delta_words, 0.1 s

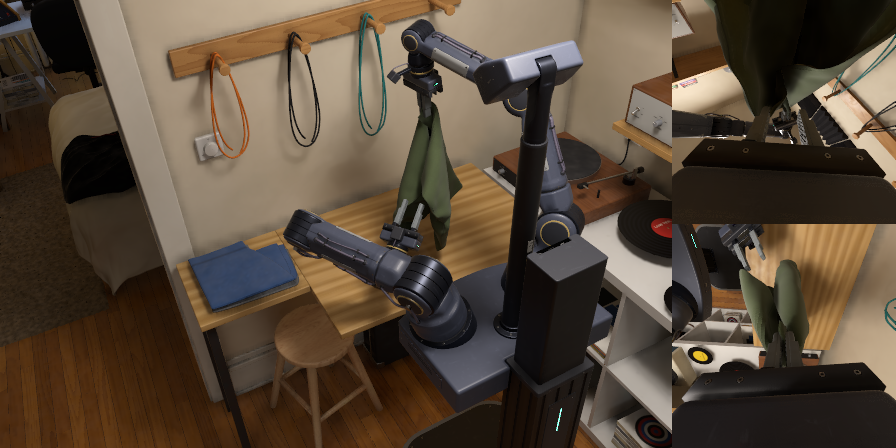R 173 870 1580, 8 100 5, -56 0 83, 5. L 125 1106 1463, 41 -62 67, -86 0 52, 39. Base. Camera 2173, -5 62 78, 100 9 0

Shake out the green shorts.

R up 1 tipaway 0 close 4 L right 13 up 3 away 17 tipaway 0 close 3 B500500500
